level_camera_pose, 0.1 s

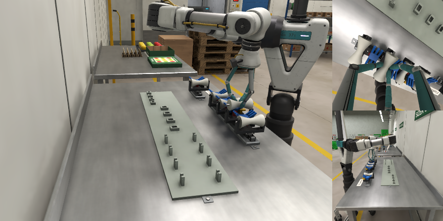R 275 329 929, -2 99 15, -19 -15 97, 17, tips 0 -21 199, 8 9 197, -8 9 197. Base. Camera 438, 1 37 93, 100 -2 0
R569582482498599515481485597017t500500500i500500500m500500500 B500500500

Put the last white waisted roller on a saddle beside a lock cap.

R569586482498599515481485597002t500511497i497494498m504494498
